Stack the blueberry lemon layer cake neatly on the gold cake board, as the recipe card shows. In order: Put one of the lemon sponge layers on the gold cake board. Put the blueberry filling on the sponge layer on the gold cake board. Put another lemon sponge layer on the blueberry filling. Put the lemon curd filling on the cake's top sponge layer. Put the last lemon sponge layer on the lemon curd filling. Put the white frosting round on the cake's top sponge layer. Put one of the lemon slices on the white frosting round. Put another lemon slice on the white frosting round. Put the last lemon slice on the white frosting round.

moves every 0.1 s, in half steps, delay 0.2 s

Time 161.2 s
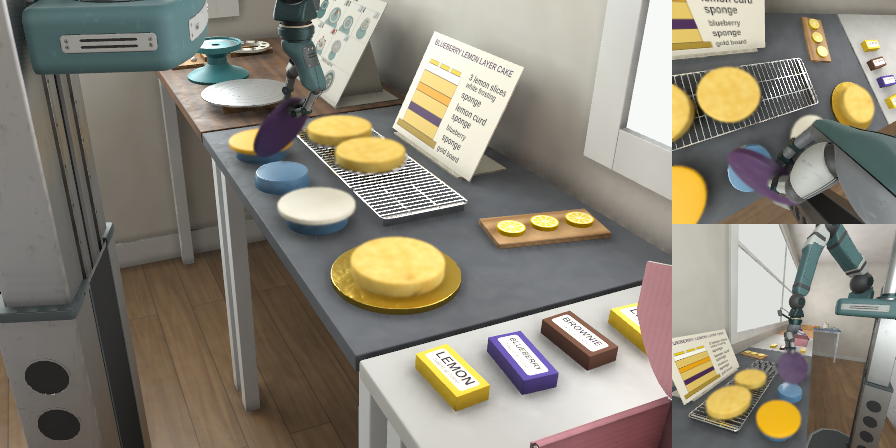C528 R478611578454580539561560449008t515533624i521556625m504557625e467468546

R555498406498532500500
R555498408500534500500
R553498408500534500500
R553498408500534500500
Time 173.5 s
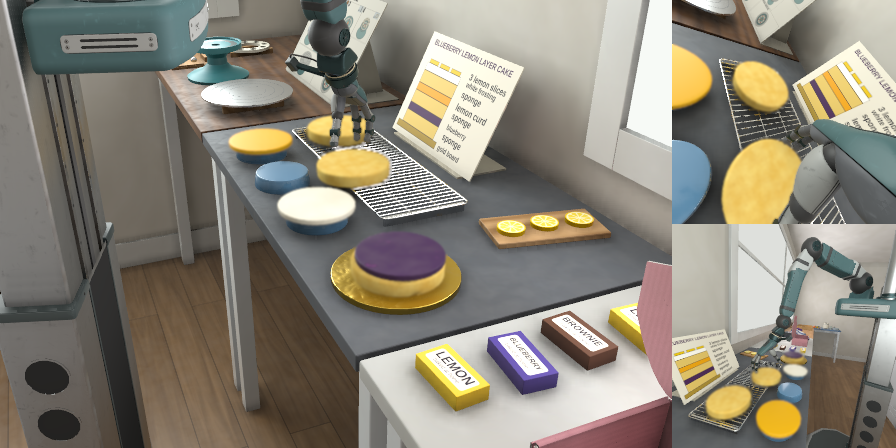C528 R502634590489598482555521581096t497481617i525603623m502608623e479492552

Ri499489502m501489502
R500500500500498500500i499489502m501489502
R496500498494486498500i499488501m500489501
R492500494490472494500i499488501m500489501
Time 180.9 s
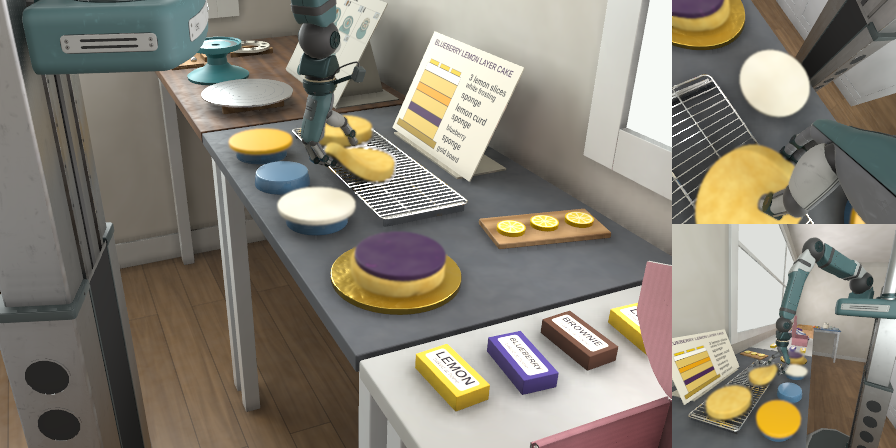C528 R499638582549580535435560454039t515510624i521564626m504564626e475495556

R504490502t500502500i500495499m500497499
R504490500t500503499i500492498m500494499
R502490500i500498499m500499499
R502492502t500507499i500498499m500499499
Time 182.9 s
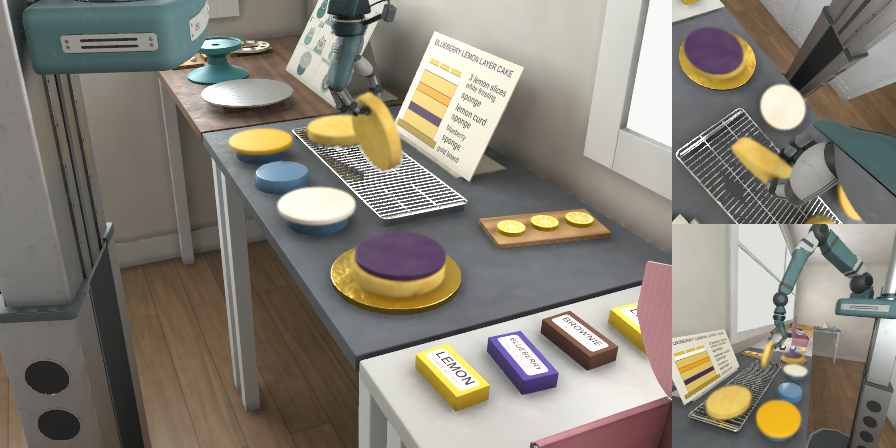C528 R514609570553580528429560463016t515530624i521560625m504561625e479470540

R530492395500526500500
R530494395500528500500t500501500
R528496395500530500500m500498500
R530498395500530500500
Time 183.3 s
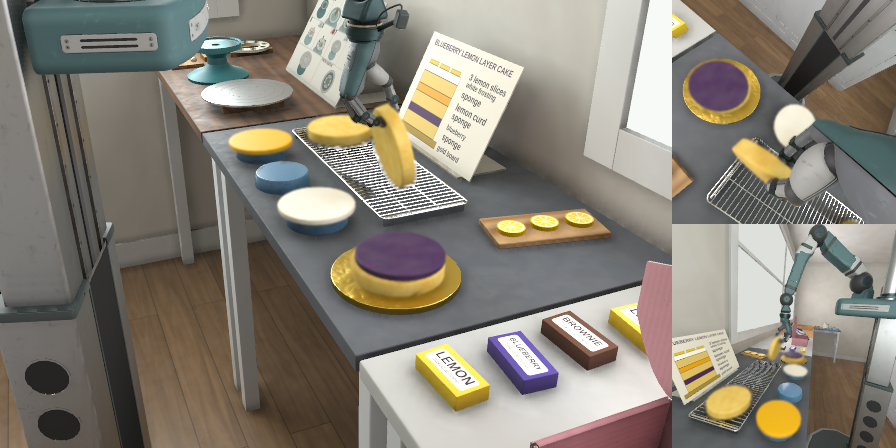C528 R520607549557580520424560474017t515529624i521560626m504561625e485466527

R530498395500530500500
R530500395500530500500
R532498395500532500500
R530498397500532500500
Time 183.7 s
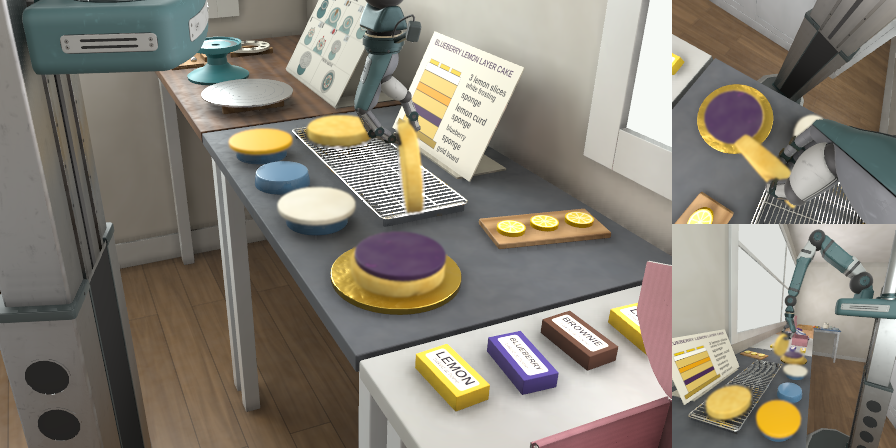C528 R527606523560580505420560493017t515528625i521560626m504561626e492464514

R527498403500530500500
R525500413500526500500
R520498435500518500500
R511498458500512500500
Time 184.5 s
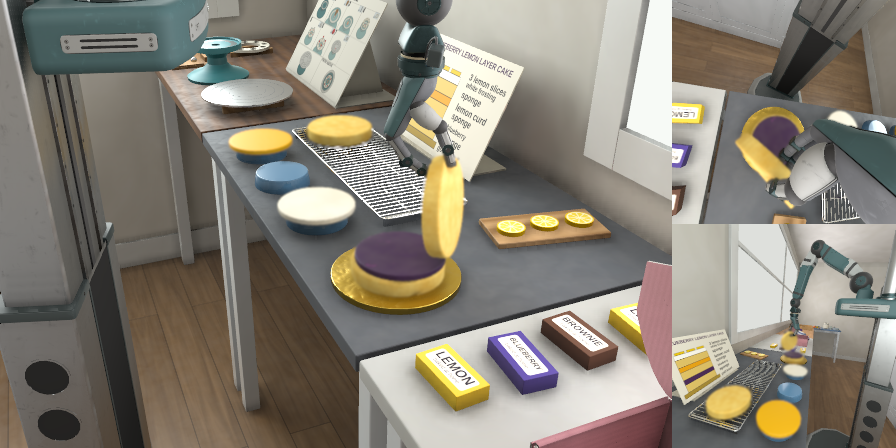C528 R537606490558580485422560520017t515528625i521560626m504561626e498465492

hold
hold
hold
R500498500
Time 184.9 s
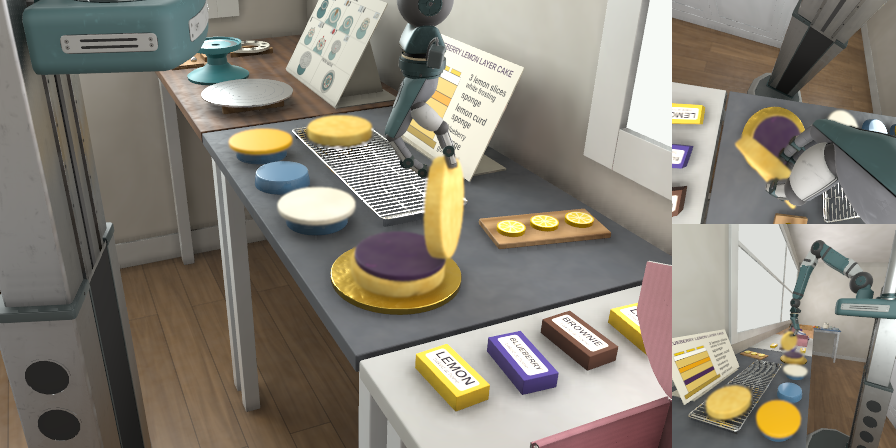C528 R537606489558580485423560520017t515528625i521560626m504561626e498465492

hold
hold
hold
hold
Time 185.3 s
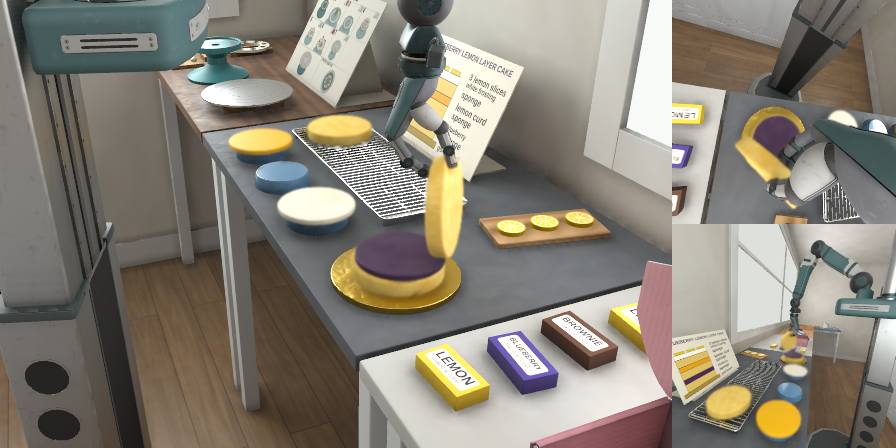C528 R537606489558580485423560520017t515529625i521560626m504561626e498465492

hold
hold
R498512500
R496524502
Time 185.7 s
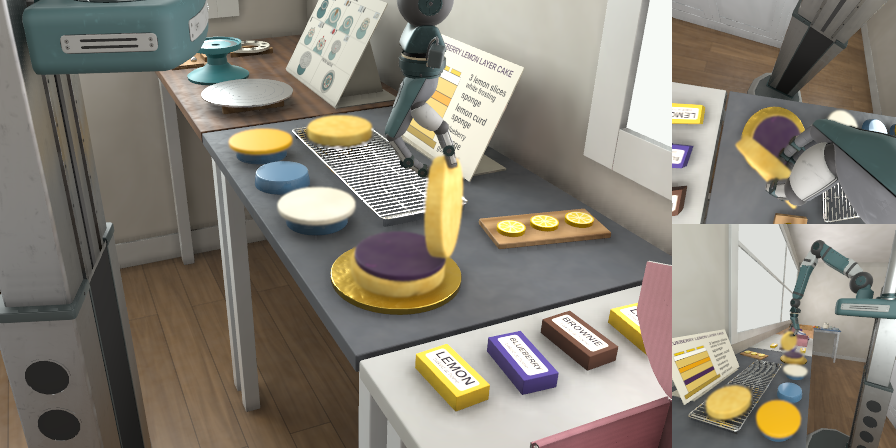C528 R537606489558580485423560520017t515529625i521560626m504561626e498465492

R486526503
R474520507
R462518509
R456518510
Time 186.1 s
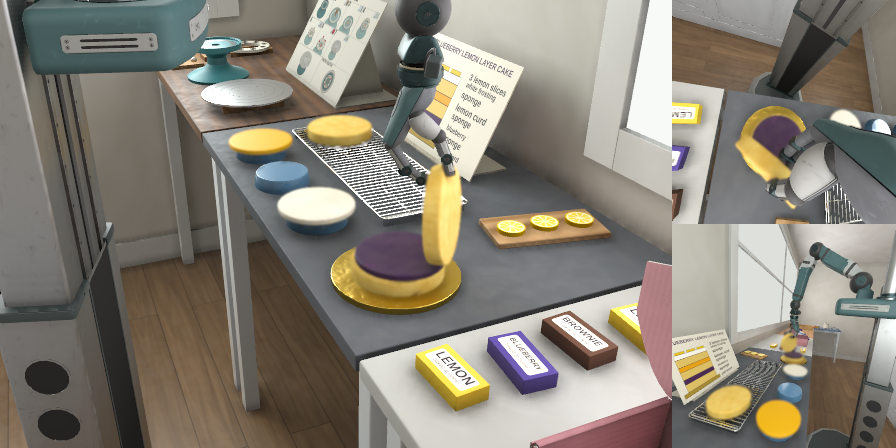C528 R536610490558580485422560520017t515529625i521560626m504560626e500468493

R454524512
R456528512
R458530510
R460532509
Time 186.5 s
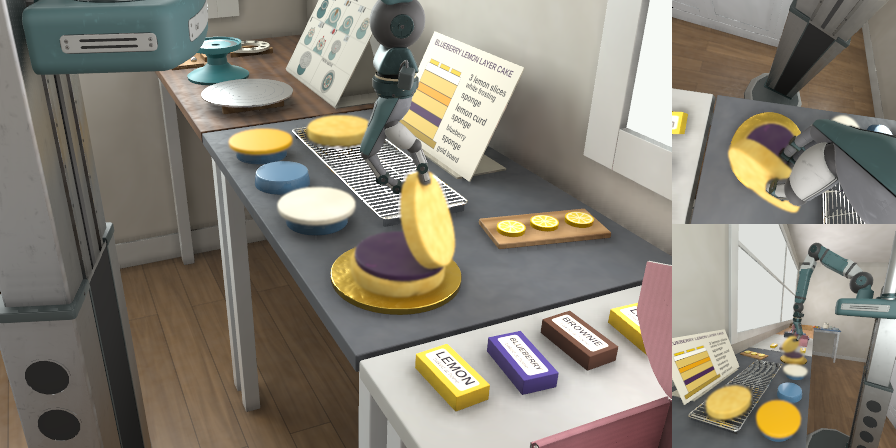C528 R527615492558580485423560520017t515529625i521560626m504560625e501469495

R464538509
R468540509
R472542507
R474542505
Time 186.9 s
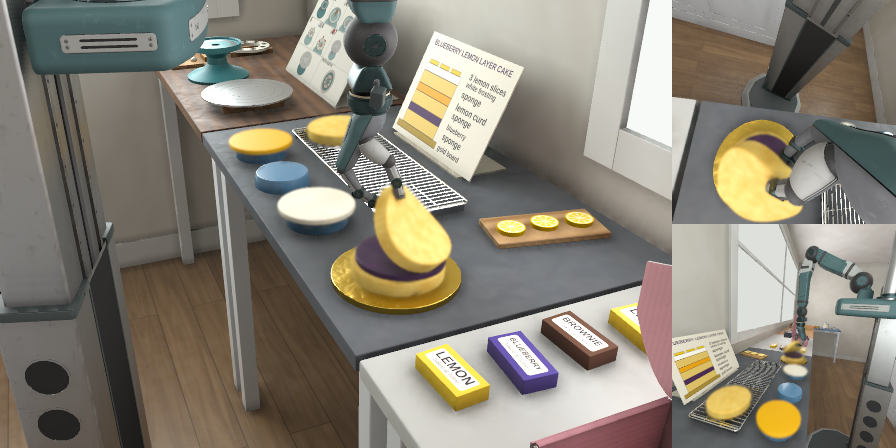C528 R518622494558580485423560520017t515529625i521560626m504560625e504475499

R482534503
R488524504
R494512502
R498504500
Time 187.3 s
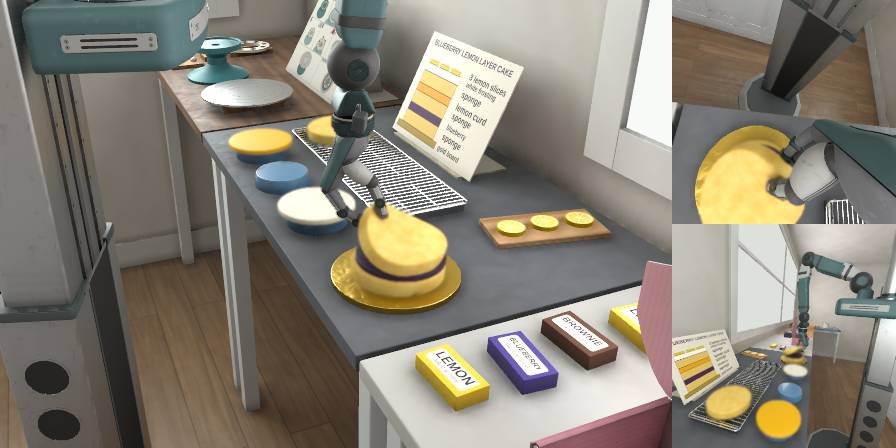C528 R513631496558580485423560520016t515529625i521560626m504560625e508483502

hold
hold
hold
R508506498
R512512496t500497500i501504500m500504500
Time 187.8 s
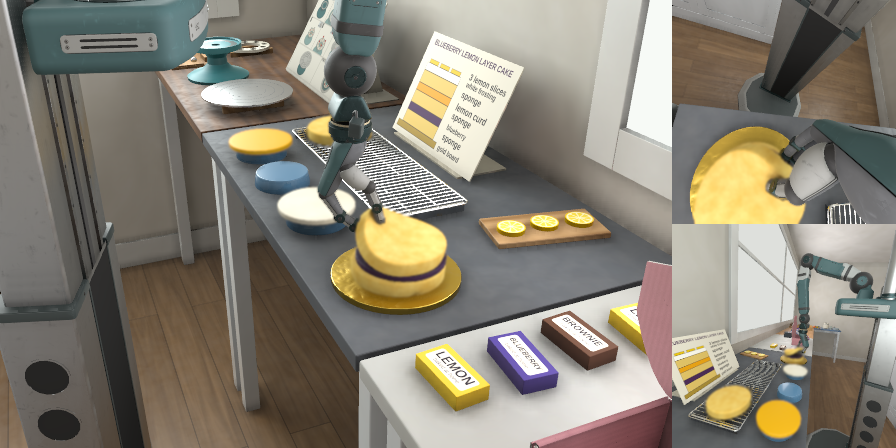C528 R512632496558580485423560520016t515529625i521560626m504560625e508485502

R506514498t500490500i501513500m500513500
R496514502t500485500i500518500m501514500
R478510505i500516500m501516500
R464502509i499511499m501512499
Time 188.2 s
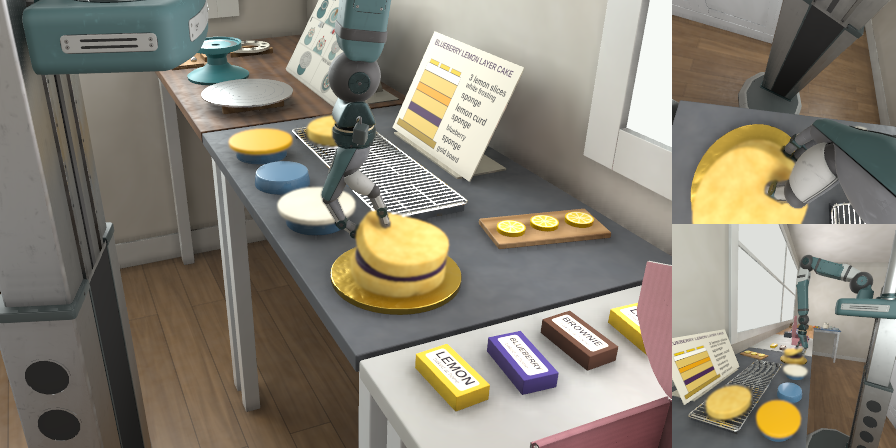C528 R513635496558580485423560520031t515523625i521569626m504569626e509487502

R462490509i500504500m500509499
R470478509i500500499m500503500
R478464513500496500500i500498500m500498500
R483458523500492500500m500496500
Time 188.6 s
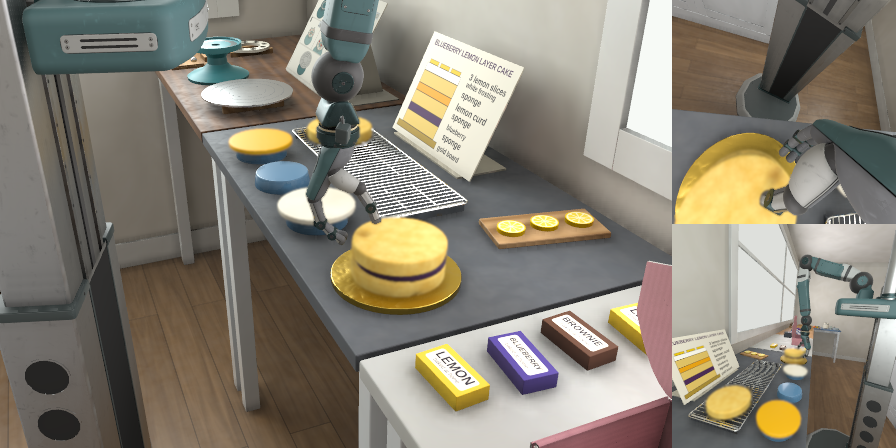C528 R506634497558580485423560520054t515514624i521582625m504584625e509488505

R482470543500482500500
R484486563500474500500
R483496581500468500500
R483500591500462500500
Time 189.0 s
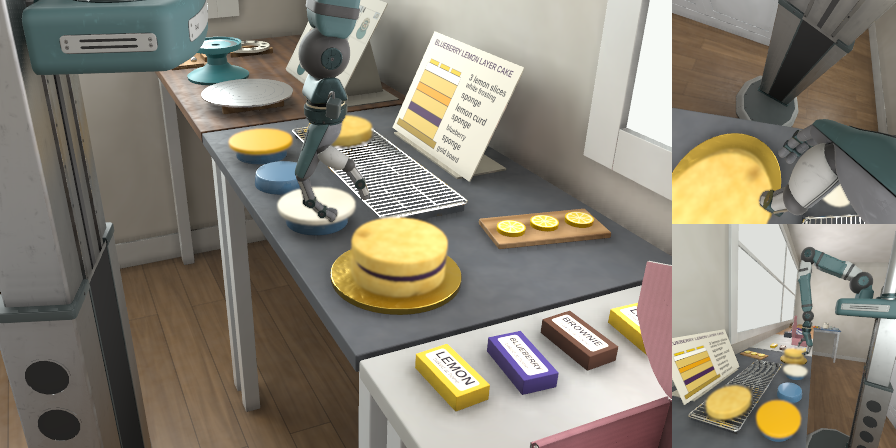C528 R502627505559580491421560513052t515513624i521580625m504581625e504481511

R479500597500460500500
R478500601500462500500
R476500605500462500500
R474500603500464500500
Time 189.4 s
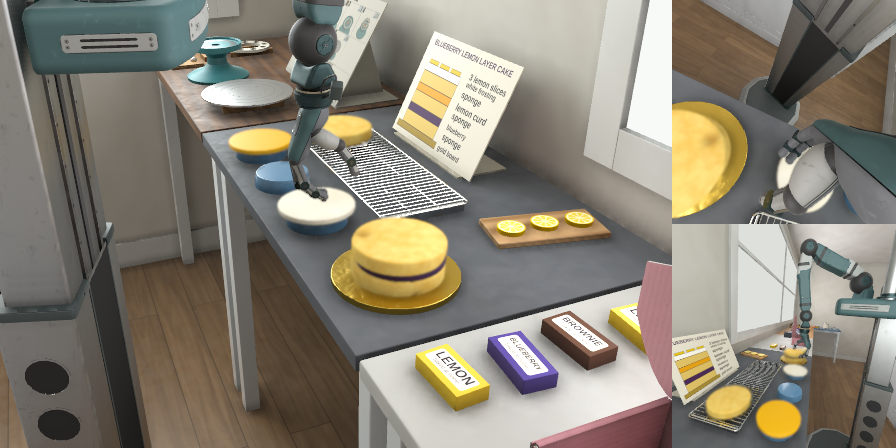C528 R498627526560580507421560491052t515514624i521580625m504580625e495480529

R468500601500464500500
R462500601500466500500
R456500599500468500500
R453500596502468500500
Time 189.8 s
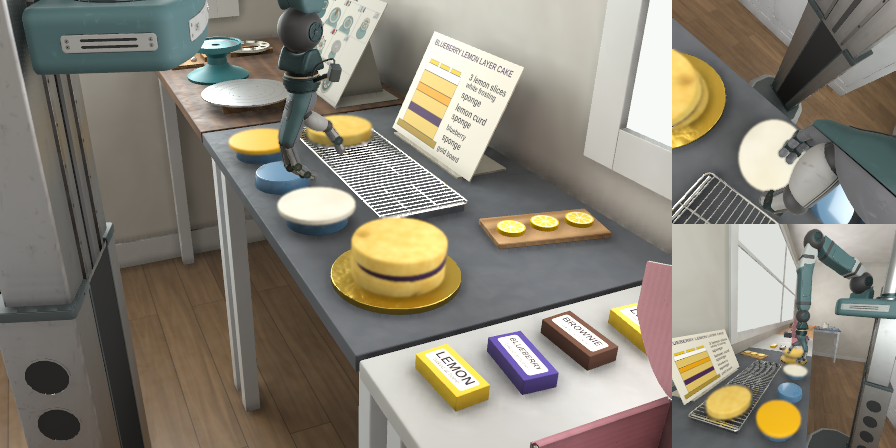C528 R493627546556580521425560472052t515514624i521580625m504580625e481480544

R449500596502468500500
R447502592500470500500
R443506590500472500500
R439510588502472500500
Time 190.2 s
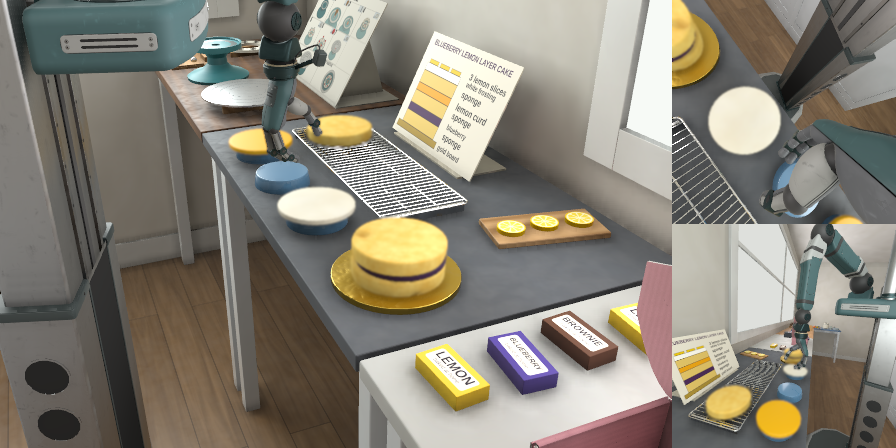C528 R481627571549580535435560453052t515514624i521580625m504580625e467481555

R435512586502474500500
R433516584500474500500
R431520582500474500500
R429524578502476500500
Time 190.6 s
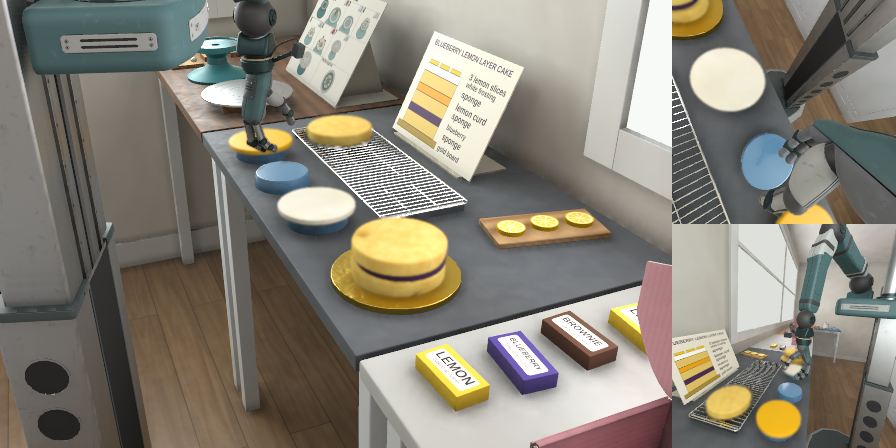C528 R467629590541580544446560441052t515514624i521580625m504580625e454485562

R431524572502480500500
R438522562500482500500
R454516546500486500500
R471510531502492500500
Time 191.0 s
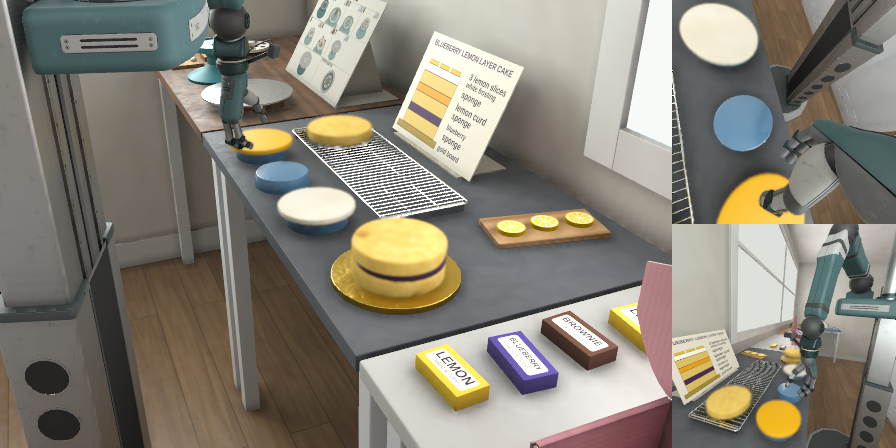C528 R451634607533580550456560433052t515514624i521580625m504580625e441493567

R485506515502496500500
R494502506
hold
hold
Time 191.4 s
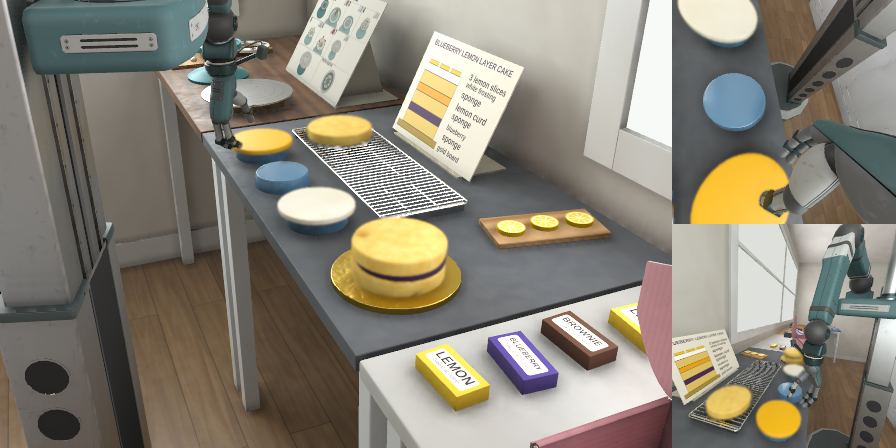C528 R446637613530580552460560431052t515514624i521580625m504580625e436498569

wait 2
R498518496t500505500i500495500m500495500
R496536492500498500500
R500544496i500495500m500495500
R504538504500500500500t500501500i500499500m500499500
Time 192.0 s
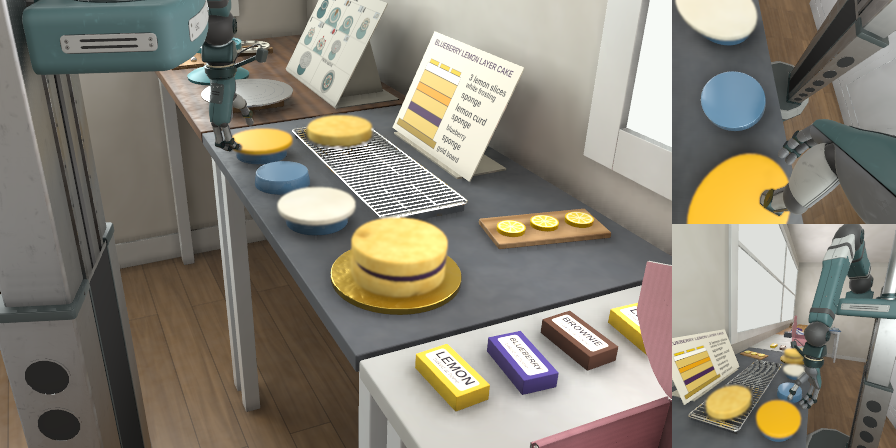C528 R445638613530580552460560431050t515514625i521579625m504579625e436499570

R506526508t500504500i500497500m500499500
R508514512t500503500i500498500m500498500
R509506514i500498500m500499500
R507502514
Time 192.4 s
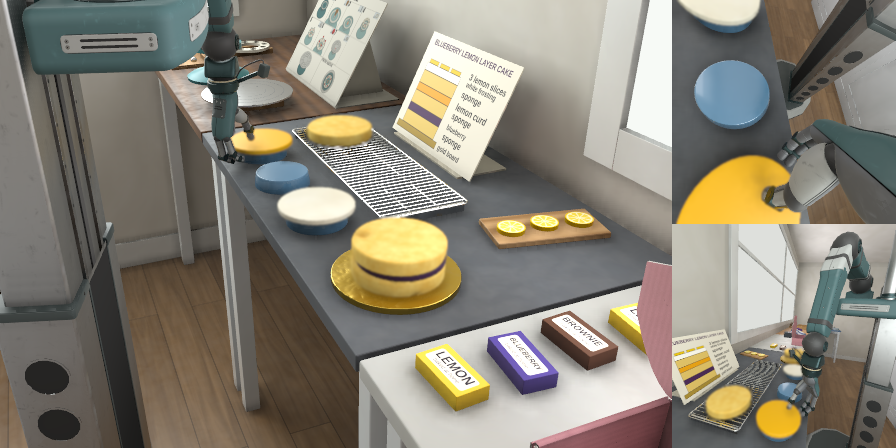C528 R446646614530580552461560430040t515520625i521574625m505575625e436507571

R506500510m500499500
R504498508
R502488504
R502480500
